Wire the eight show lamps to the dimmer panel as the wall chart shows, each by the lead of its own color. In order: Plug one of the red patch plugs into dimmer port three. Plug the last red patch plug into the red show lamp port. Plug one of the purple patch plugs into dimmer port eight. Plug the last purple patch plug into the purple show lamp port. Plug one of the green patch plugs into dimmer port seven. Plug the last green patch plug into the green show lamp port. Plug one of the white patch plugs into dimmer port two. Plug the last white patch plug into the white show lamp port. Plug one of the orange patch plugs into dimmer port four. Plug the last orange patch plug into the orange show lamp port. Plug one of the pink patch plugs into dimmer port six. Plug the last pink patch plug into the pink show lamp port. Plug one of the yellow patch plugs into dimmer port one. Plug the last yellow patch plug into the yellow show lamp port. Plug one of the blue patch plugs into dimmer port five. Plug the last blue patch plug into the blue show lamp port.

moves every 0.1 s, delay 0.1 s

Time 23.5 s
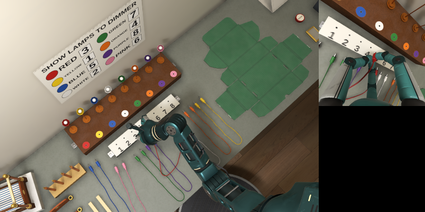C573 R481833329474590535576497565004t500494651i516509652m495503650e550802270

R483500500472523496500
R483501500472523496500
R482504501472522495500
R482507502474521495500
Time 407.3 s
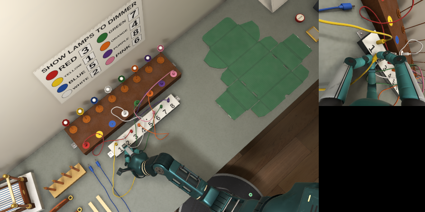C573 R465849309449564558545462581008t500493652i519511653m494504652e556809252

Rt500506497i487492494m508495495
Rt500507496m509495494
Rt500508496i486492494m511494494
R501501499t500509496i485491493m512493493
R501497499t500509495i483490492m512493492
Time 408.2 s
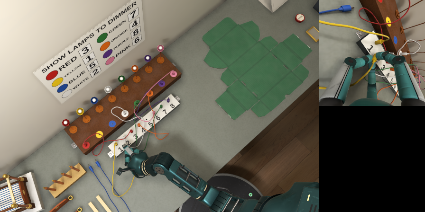C573 R465847308450564558545462581006t500494651i517510652m494504652e556809252

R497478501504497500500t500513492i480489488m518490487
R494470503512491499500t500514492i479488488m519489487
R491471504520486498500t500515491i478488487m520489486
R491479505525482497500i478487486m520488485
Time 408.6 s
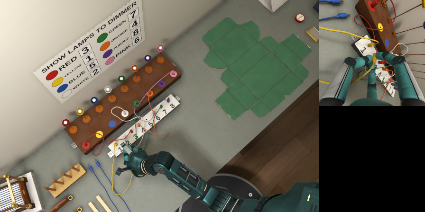C573 R464837309447560559540456580005t500494651i517510652m494503651e555809253

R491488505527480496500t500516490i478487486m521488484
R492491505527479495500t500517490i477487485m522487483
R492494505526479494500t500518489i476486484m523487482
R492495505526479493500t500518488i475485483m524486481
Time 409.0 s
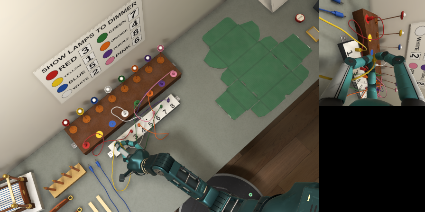C573 R460830311433541562516427566004t500494651i516509652m494503651e555809252

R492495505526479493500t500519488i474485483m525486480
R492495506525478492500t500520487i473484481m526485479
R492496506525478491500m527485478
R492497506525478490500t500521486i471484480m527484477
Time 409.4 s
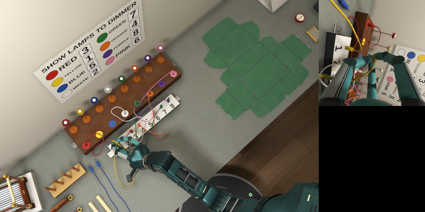C573 R456828313418527551492407536004t500494651i516509652m494503651e555808253

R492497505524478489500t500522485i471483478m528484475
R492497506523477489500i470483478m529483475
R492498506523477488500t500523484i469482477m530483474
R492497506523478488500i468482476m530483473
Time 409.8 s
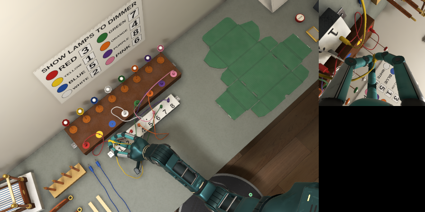C573 R452826315409526532472404497004t500494651i516509652m494503651e552807257

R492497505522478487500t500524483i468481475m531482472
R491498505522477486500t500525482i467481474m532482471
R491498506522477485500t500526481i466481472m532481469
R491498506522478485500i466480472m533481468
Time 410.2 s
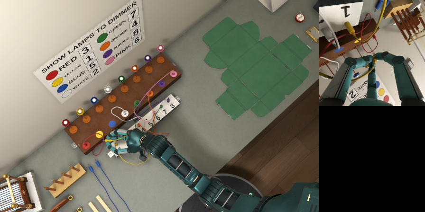C573 R449826317407536511463418457003t500495651i515509652m494503651e546805262

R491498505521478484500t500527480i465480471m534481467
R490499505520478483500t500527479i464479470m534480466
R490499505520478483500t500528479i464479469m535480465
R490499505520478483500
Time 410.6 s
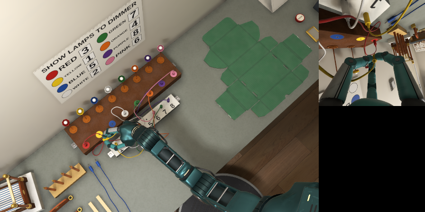C573 R445826319417555496466444424003t500495651i515509651m494503651e538800268

R490500505520478482500
R489501505519478481500
R489501505519479481500
R489502505519479481500
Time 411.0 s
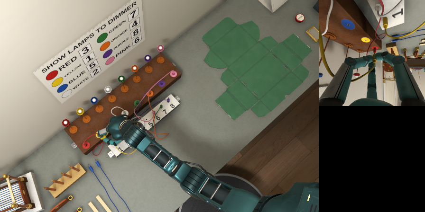C573 R442826321436576491484475404003t500495651i515509651m494503651e528793272

R488504505519479480500
R487505505518480479500
R488507506516482481500
R489510506513486486500
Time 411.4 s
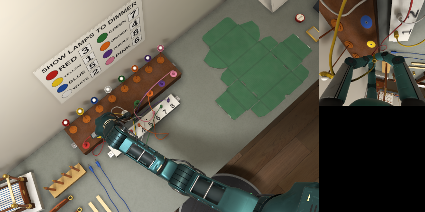C573 R437828323462593498511502401003t500495651i515509651m494503651e517784274

R492511505508492491500
R495509504
R498505502501499500500t500526481i466480472m533481468
Rt500521486i472484479m527484476
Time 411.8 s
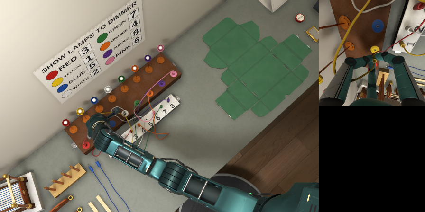C573 R434832325477597506525512404003t500495651i515509651m494503651e511777274

Rt500520487i473484481m526485478
hold
hold
hold
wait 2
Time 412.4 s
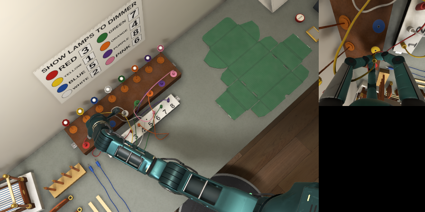C573 R434833326476597506526512404004t500494651i515509652m494503651e511777274

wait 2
Re499506500
R500499500e499512500
Re499516500
Re499516501
Re498517501
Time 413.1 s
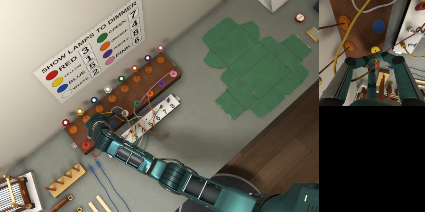C573 R434833326476597506526512404004t500494651i515509652m494503651e511782274

Re498517501
Re497517501
R500500500e497516502
Re497516502
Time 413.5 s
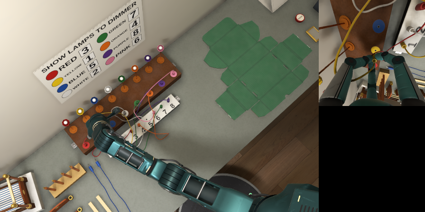C573 R434833326476597506526512404004t500494651i515509652m494503651e510789274

Re496515502
R500500500e497512502
Re497509501
hold
